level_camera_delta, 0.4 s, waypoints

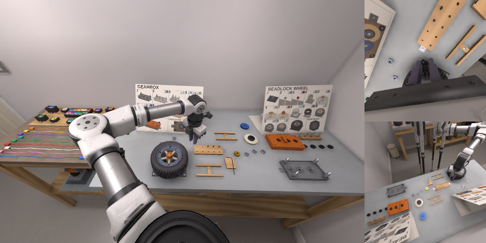R 57 524 439, 0 100 -1, 69 0 -72, 18. Base. Head 0 42. Camera 628, 0 67 74, 100 0 0

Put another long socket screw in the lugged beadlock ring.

R588555524501552500500 B500500500
